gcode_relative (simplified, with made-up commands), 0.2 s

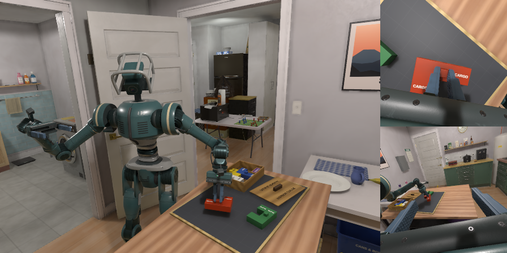R 442 -192 428, 17 98 -7, 98 -17 3, 110. L 313 497 95, 32 -2 -95, -5 -100 1, 16. Base. Camera 1217 635 685, -93 -26 -26, -26 97 -5

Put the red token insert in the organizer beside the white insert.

T2 G91 G1 X-48.1 Y18.7 Z27.4 A-0.1 B-0.2 C11.2 S7.5
